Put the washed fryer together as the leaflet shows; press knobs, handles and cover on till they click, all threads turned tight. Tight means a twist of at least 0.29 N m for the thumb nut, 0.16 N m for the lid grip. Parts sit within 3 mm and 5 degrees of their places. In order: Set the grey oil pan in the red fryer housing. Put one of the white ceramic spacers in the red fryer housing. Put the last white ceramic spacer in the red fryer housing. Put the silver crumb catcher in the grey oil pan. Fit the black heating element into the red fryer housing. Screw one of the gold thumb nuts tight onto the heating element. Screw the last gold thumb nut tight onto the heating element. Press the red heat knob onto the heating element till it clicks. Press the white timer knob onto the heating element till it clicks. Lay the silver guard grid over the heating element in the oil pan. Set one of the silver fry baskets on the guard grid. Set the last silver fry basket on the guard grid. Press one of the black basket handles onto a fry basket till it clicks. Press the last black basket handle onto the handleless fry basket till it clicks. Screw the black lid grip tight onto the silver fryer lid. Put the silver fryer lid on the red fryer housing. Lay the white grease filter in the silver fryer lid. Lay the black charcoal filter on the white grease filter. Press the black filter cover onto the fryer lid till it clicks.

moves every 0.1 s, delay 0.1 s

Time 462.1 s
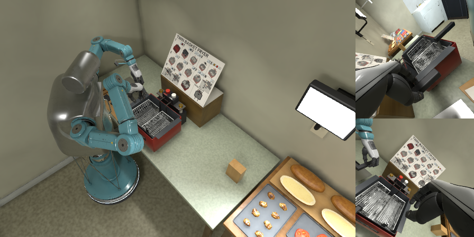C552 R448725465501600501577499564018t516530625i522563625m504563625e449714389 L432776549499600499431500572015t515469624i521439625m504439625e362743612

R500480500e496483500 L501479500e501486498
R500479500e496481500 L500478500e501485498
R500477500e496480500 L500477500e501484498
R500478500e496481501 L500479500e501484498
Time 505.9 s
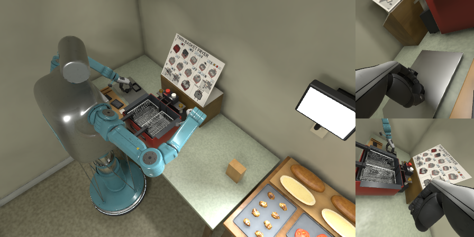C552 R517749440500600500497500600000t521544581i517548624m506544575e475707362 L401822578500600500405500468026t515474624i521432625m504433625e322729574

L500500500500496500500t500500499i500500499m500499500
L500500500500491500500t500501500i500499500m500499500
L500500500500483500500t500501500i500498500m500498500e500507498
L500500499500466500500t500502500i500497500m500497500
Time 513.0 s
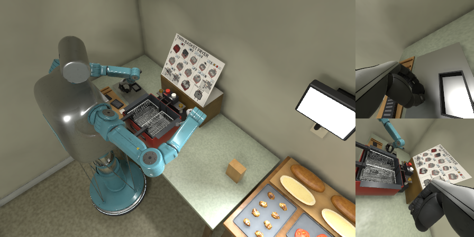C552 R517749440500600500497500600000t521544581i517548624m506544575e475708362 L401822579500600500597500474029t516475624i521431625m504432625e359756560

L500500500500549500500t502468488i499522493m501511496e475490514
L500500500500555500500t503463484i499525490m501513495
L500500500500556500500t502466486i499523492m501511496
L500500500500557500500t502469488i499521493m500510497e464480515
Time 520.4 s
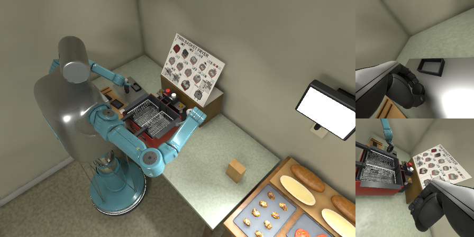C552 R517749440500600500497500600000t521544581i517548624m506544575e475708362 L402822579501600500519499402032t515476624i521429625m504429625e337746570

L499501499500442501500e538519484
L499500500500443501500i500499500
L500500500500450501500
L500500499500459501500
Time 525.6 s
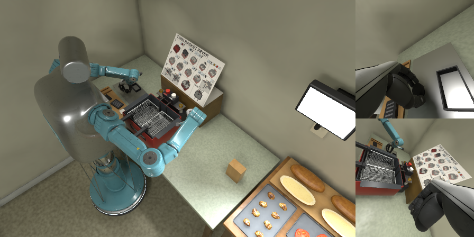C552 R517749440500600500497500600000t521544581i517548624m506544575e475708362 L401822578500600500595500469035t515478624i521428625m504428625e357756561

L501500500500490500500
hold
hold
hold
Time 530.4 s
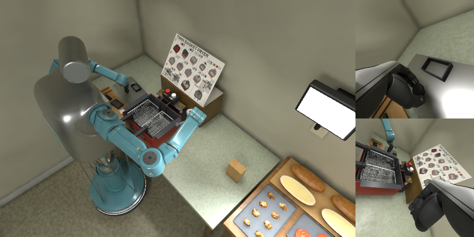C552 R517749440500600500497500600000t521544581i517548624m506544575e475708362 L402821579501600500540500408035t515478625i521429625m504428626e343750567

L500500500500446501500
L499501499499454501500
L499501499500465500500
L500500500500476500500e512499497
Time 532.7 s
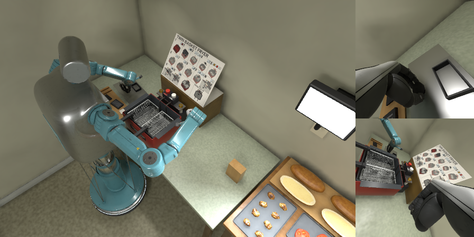C552 R517749440500600500497500600000t521544581i517548624m506544575e475708362 L402822579500600501572500431024t515471624i522431625m504434624e353754564

L501500500499556500500t503474491i499520494m501508498e465480516
L501500500500556500500t502479493i499517495m501506498
L500500499500556500500t501484495i499513497m500504499
L500500499499557500500t501489497i498510498m500503499e462473509
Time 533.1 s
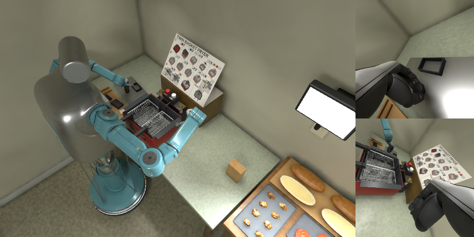C552 R517749440500600500497500600000t521544581i517548624m506544575e475708362 L402822579500600501498501400024t515472624i522431625m504434625e338746570

L500500499499557500500t501492498i499508498m500501499
L500500499499555500500t500495499i499507499m500501500
L500500499500549499500
L500500500500541499500t500490498i499510498m500502500e490481504
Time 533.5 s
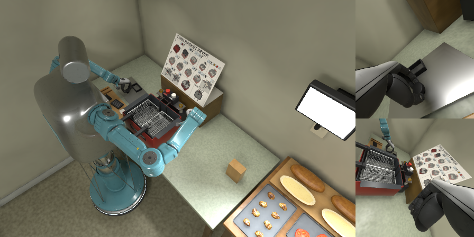C552 R517749440500600500497500600000t521544581i517548624m506544575e475708362 L401822578499600500426500433026t515473624i521430626m504433625e324735573

L500500500499530500500
L500500501499520500500t500492498i500508498
L500500500499510500500t500494498i500506498m501501499
L500500500500503500500t500495499
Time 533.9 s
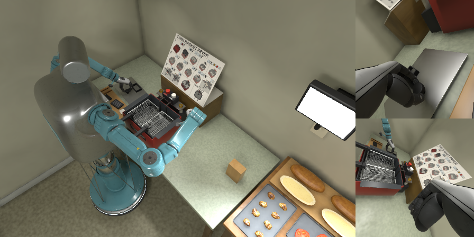C552 R517749440500600500497500600000t521544581i517548624m506544575e475708362 L401822578500600500406500467026t515473624i521431626m504433625e322729575

hold
Lt500491498i500508498
Li500507499m500502500
L500500500500499500500t500497500i500502500m500501500
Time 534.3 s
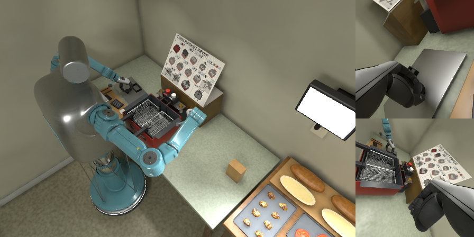C552 R517749440500600500497500600000t521544581i517548624m506544575e475708362 L401822578500600500405500468026t515473624i522431625m504433625e322728575

L500500500500497500500t500501500i500499500m500499500
L500500500500491500500t500502500i500498500m500498500
L500500500500482500500t500502500i500498500m500498500
L500500500500466500500t500502500i500498500m500498500e504515496
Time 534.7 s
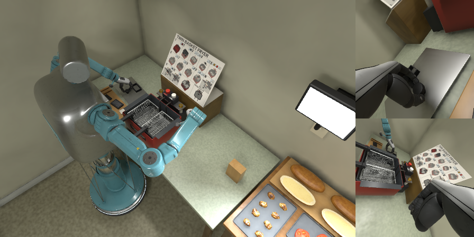C552 R517749440500600500497500600000t521544581i517548624m506544575e475708362 L401822578500600500409500459030t515475624i522429625m504432625e322729574

L501500500500451500500m500498500
L501500501500443500500t500502500
L501500500500442500500i499501500m500498500e532527495
L500500500501442500500m500499500
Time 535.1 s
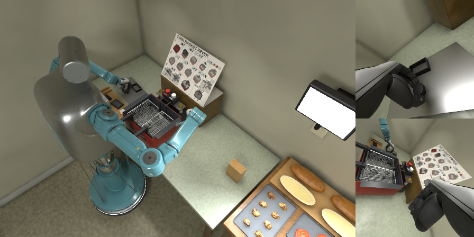C552 R517749440500600500497500600000t521544581i517548624m506544575e475708362 L402822578500600499457499410034t515477624i522428625m504430625e326738572

L500500501501442501500
L500500500500442501500t501500500e541524488
L501500500500442501500
L501500501500442501500
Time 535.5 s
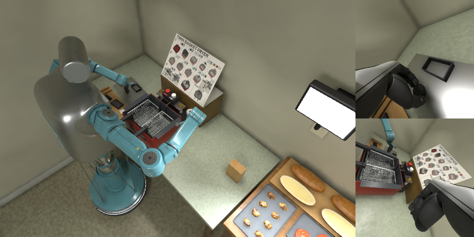C552 R517749440500600500497500600000t521544581i517548624m506544575e475708362 L402822579501600500539499408035t514479624i521429625m504429625e342749568

L500500500500443501500t501499500e534514484
L499500499500450500500
L500500500500459500500t501498500
L499501500500470501500t500499500
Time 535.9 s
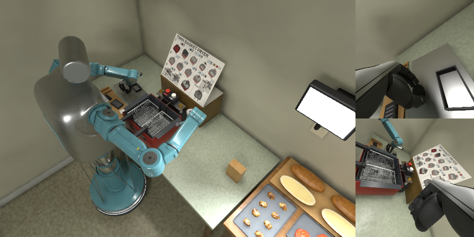C552 R517749440500600500497500600000t521544581i517548624m506544575e475708362 L401822579501600500593499462035t515479625i521429625m504429625e355755562

L500500500500480501500
L500500500500490500500
hold
Lt500499499
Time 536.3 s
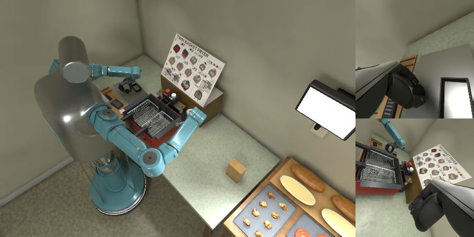C552 R517749440500600500497500600000t521544581i517548624m506544575e475708362 L401822578500600499599500487034t515478625i521429625m504429625e360756559

hold
L500500501501501500500t500499500i500503500m500502501
L500500501501502500500t501495499i500504499m500501500
L500499500500505500500t502479495i500514496m500506498
L500499500500512500500t504461485i499524491m500512495e495496505
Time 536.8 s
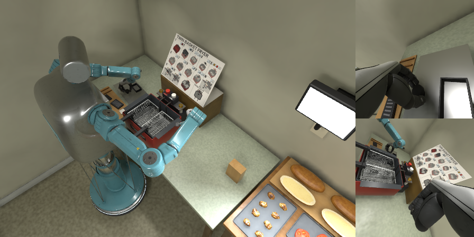C552 R517749440500600500497500600000t521544581i517548624m506544575e475708362 L401822579500600500599500485031t515477624i521432625m504430625e360756559

L500500500500520500500t506452475i499530486m500516493
L500500501500535500500t505456477m501514494
L500500500500549500500t505458479i499531487m501515495
L499500500500555500500t504463483i499526490m501514496e469486516
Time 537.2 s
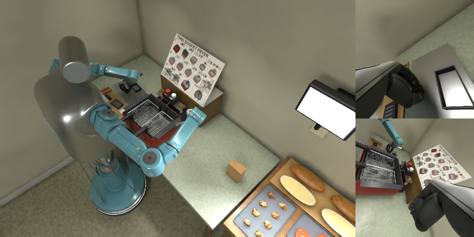C552 R517749440500600500497500600000t521544581i517548624m506544575e475708362 L402822579500600500585500447023t516471623i522434624m504432624e356755562

L500500500499556500500t503468487i498522492m500511497
L500500500499557500500t503474490i497517494m500508497
L500500500500557500500t502481494i496512496m500506498e462477514
L500500500500557500500t502489497i498507498m501503499
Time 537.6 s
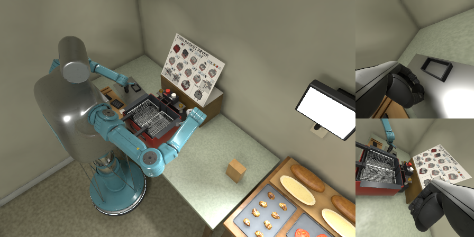C552 R517749440500600500497500600000t521544581i517548624m506544575e475708362 L402822579500600500518500402024t515472624i522434625m504433625e342748568

L500500500499556500500t501493499i499505499m501502500
L500500500499556499500t501495499i500503500m501501500e464473507
L500500500500556499500t500495499
L500500500500549499500t500491498i500507498m500502499
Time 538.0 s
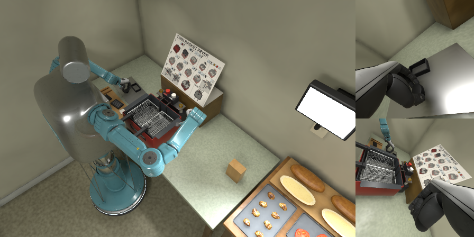C552 R517749440500600500497500600000t521544581i517548624m506544575e475708362 L401822578500600500440500420026t516474624i521433625m504432625e327738572

L500500501499541500500t500487496i499510497m500504498
L500500501499530500500t500485496i499510497
L501500501500520499500t501482495i499511497m500505499
L501500501500510499500t501479494i500514496m501506498
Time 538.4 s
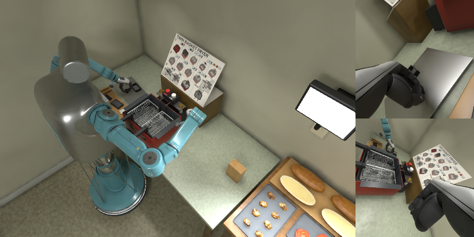C552 R517749440500600500497500600000t521544581i517548624m506544575e475708362 L401822578500600500407500462025t516474624i521434625m504433624e321730574

Lt501478493
Lm501507498
Lt500479494i499513496m500506498
Lt500485496i499510497m500504499
Lt500495499i500503499m500502499
L500500500500497500500t500501500i500499500m500499500
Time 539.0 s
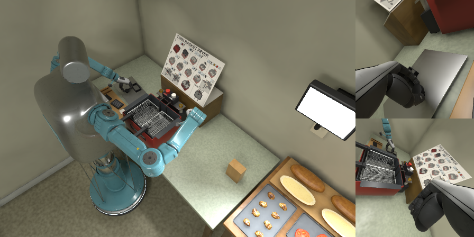C552 R517749440500600500497500600000t521544581i517548624m506544575e475708362 L401822578500600500405500468025t516474624i522435625m504433625e321729574

L500500500500491501500t500501500i500499500e500503499
L500500500500482501500t500501500i500498500m500498500
L500501500500466500500t500502500i500498500m500498500e504515496
L500501500500451500500t501502500i500498500m500498500
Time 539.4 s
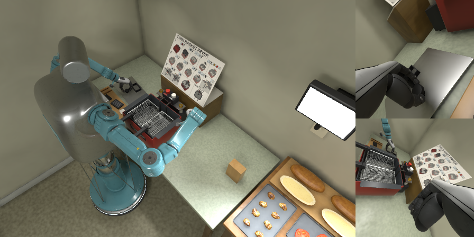C552 R517749440500600500497500600000t521544581i517548624m506544575e475708362 L401822578499600500411499455029t515476624i522433625m504431625e321731574

L501500501501444500500t501501500
L501499501501442500500e532527495
L500500500500442500500i500499500
L500500500500442500500t499501500i500498500m500499500e541525491
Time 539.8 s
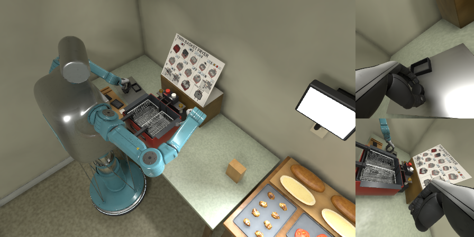C552 R517749440500600500497500600000t521544581i517548624m506544575e475708362 L402822579500600500467500406032t516477624i522431625m504429625e329741572

L499501500500442501500
L500500500500442501500i499499500
L500500499500442501500e538518484
L500500500500443501500
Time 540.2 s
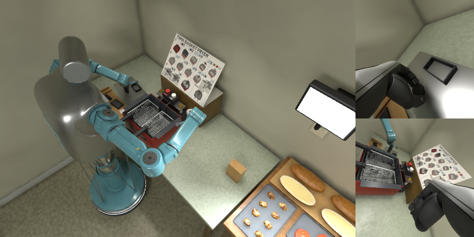C552 R517749440500600500497500600000t521544581i517548624m506544575e476708362 L401822579501600500549499413034t515478624i522429625m504429625e345751567

L500500500500450501500
L499501499500459500500
L500500500500471500500
L500500500500480500500e510498498
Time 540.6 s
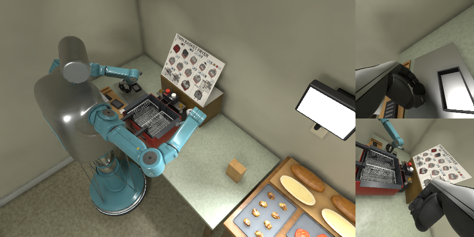C552 R517749440500600500497500600000t521544581i517548624m506544575e475708362 L401822579500600500595500468034t515478624i521429625m504429625e357756561

L501500500500490500500
hold
L500500500500500500500
hold
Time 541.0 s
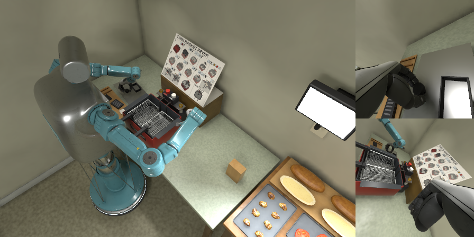C552 R517749440500600500497500600000t521544581i517548624m506544575e475707362 L401822579500600500599500487034t515478624i521429625m504429625e360756560

Lt500498500i500502500m500502500
Lt500492500i500507500m500508500
Lt500496500i500502500m500501500
Lt501481495i500512497m500504498
Lt504464484i499523491m500509495
Lt506453474i499532486m500515494
L499500500i499532486
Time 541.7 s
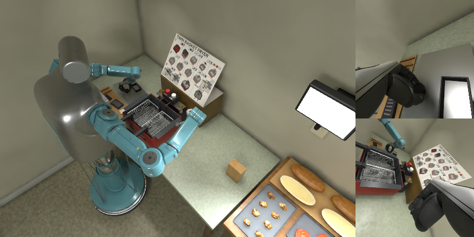C552 R517749440500600500497500600000t521544581i517548624m506544575e475708362 L402822579500600500599500487024t515471623i521431625m504434624e360756560

L499500500500502500500t505459479i499531487
L499500500500505500500t505465484i500527490m501512496
L500501500500513500500t504467485i500526490m501511496
L500502500500522500500
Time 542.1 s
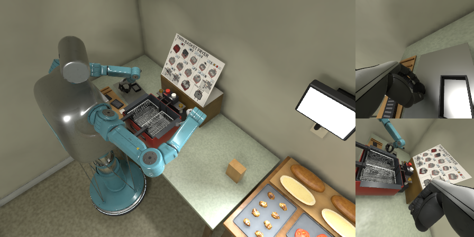C552 R517749440500600500497500600000t521544581i517548624m506544575e475708362 L401822579500600500598500481023t515471624i522432625m503434624e360756560

L500502501500536499500t505464483i498527489
L500503501500549499500t507460479i497530487m501513495e474491514
L500503500500556500500t508456475i496533485m501515494
L501503500500557500500t509454474i498535484
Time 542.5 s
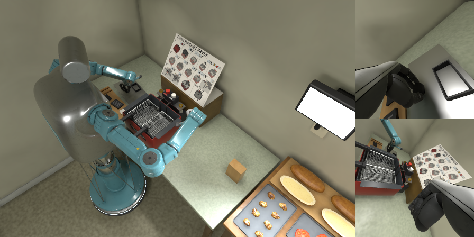C552 R517749440500600500497500600000t521544581i517548624m506544575e475708362 L401822579500600500572500431023t514471623i519431625m502434624e352754564

L501503500499557500500e465481515
L501503500499557500500m502515494
L501503499499557500500
L501503499499557499500e462473509
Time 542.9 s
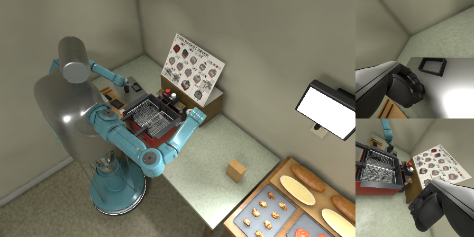C552 R517749440500600500497500600000t521544581i517548624m506544575e475708362 L401822579499600500498500400022t513470623i523432625m503434624e338746570

L500503498499557499500
L500503498499556500500
L500503498500550500500
L500503498499542500500
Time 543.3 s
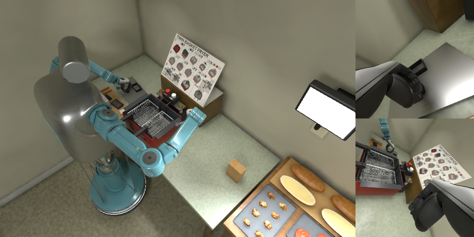C552 R517749440500600500497500600000t521544581i517548624m506544575e475708362 L401822579500600501427500432022t513470623i523432625m503434624e324735573

L500502498499531500500e499484505
L499502498499521500500
L499503499499511500500t511454473m502516493
hold
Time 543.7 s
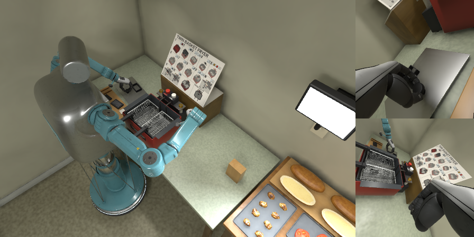C552 R517749440500600500497500600000t521544581i517548624m506544575e475708362 L401822579500600500406500466022t513470623i523432625m503434624e322729575

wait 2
L500501498t505474490i497519494m500508497
L500500498t499500500i499500500m499500500
Lt500501500i500499500m500499500
Lt500501500i500499500m500498500
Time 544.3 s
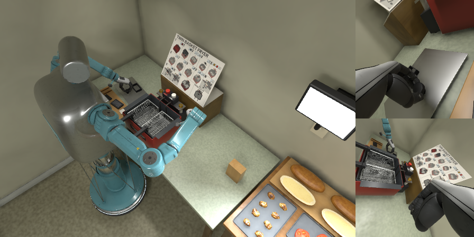C552 R517749440500600500497500600000t521544581i517548624m506544575e475708362 L401822578500600500405500468024t514471624i524431625m504434624e322728575

L500500500500497500500t501501500i501499500m501498500
L500500500500490500500t501502500i500498500m500497500
L500500500500473500500t501507500i499495500m500494500
L500500500500457500500t501506500e506520495
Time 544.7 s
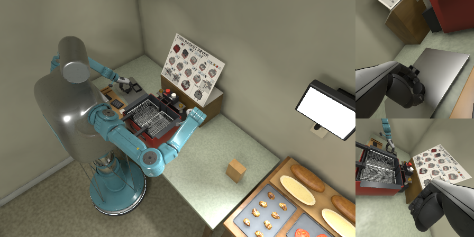C552 R517749440500600500497500600000t521544581i517548624m506544575e475708362 L401822578500600500408500462029t514474624i524429625m504431625e321729574

L501500501500449500500t501504501i498497500m500498501
L502499501501448500500i498501500m500502501
L501500501501447500500i499503500e531524495
L500500500500447500500t500499500
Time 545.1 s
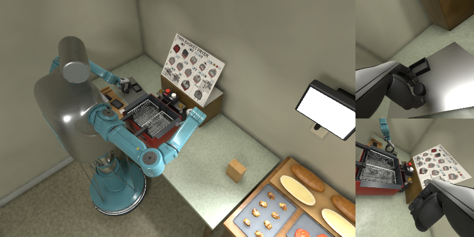C552 R517749440500600500497500600000t521544581i517548624m506544575e475708362 L401822578500600499452500412038t515479624i522425625m504427625e327738572

L500500500500448501500i500502500
L500500500500448501500e537522489
L500500501500447501500
L500500500500447501500
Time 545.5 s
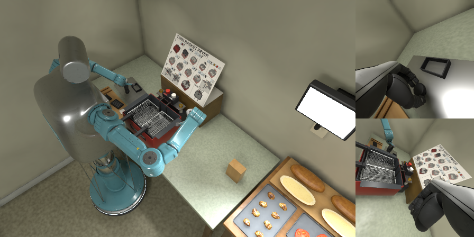C552 R517749440500600500497500600000t521544581i517548624m506544575e475708362 L401822579501600500527499404035t515479625i522428625m504429625e341748569

L500500500500448501500e532514486
L500500500500449500500t501499500
L500500500500454500500
L499501500500461501500
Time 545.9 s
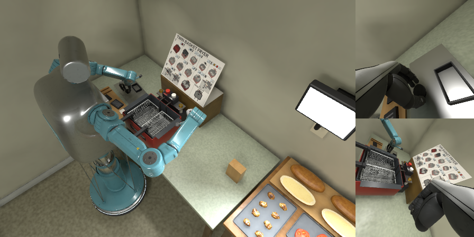C552 R517749440500600500497500600000t521544581i517548624m506544575e475708362 L401822579501600500586499450036t514479625i522428625m504429625e354754563

L500500500501471501500e515500496
L500500500501480500500
L500500501500490500500t501498500
hold
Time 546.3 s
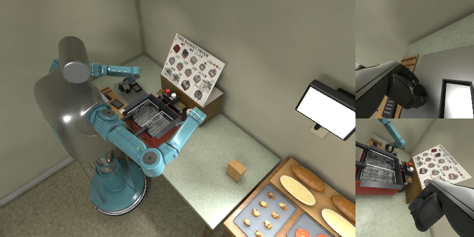C552 R517749440500600500497500600000t521544581i517548624m506544575e475708362 L401822579500600500600500493036t515479625i522428625m504429625e360756560

Lt501498499
Lt501498499
Li500503500m500503500
L500500501t501500500i500509500m500505500
Lt500501500i500508500m500505500
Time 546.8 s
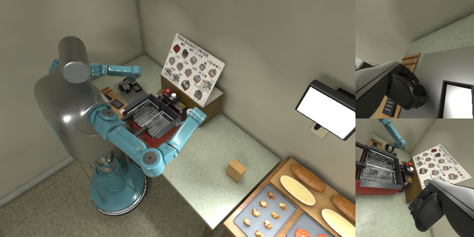C552 R517749440500600500497500600000t521544581i517548624m506544575e475708362 L401822579500600500600500495034t515479624i522429625m504430625e361756560

L501499500m500505500
Li500504500m500505500
L501500500t501490499i499507498m500503499
Lt502474493i499517493m500507496
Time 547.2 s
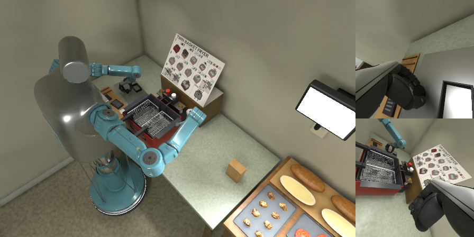C552 R517749440500600500497500600000t521544581i517548624m506544575e475708362 L401822579500600500600500495029t515480624i522436626m504436626e361756560

Lt503467489i498521491m500509495
Lt504464486i499524489m501510495
L500500500500502500500t504464486m501510496
L500500500500505500500t504462484i497527488m501513495
L499500500500512500500t505462484i490521491m500515494
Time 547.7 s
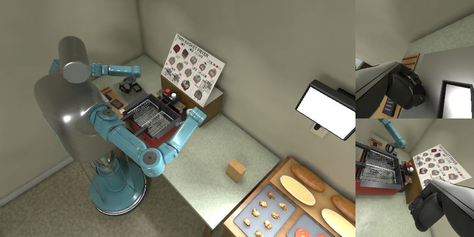C552 R517749440500600500497500600000t521544581i517548624m506544575e475708362 L402822579500600500600500494021t515475624i529442624m504436624e361756560

L499501500500521500500t507461483m501516493
L500502499500531499500t508463484e486495508
L500503500500539499500t508464485i490517491
L500503500500541500500t509464485i490517491
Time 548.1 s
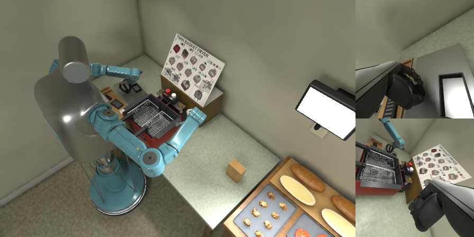C552 R517749440500600500497500600000t521544581i517548624m506544575e475708362 L402822579500600500594500466019t513474623i530445624m504436625e358755562

L499503499500538500500t509465486i492519491m501515494
L499503498499530500500t507466487i497520492m501514495
L500503500499521500500i493519492
L499503500500511500500t503467488i495519492m500512495
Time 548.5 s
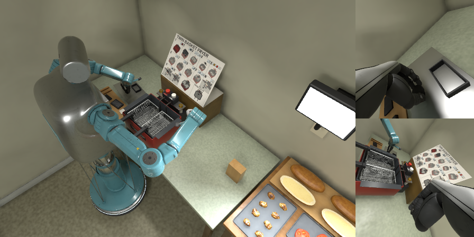C552 R517749440500600500497500600000t521544581i517548624m506544575e475708362 L402822579500600500564500423021t518475624i525441625m504436625e349752566

Lt502469488i501519492
Lt500470489i502518493m501510496
hold
Lt498472490
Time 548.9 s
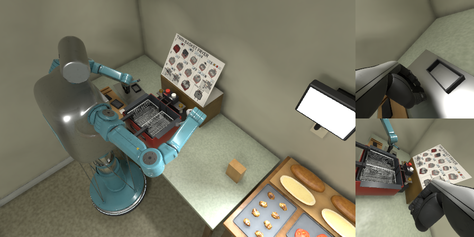C552 R517749440500600500497500600000t521544581i517548624m506544575e475708362 L402822579501600501556500417020t520475624i522441625m504437625e347751566

L499503499499505501500
L500503500499520501500t497471490e489491507
L499503499499530500500
L498503499500521500500
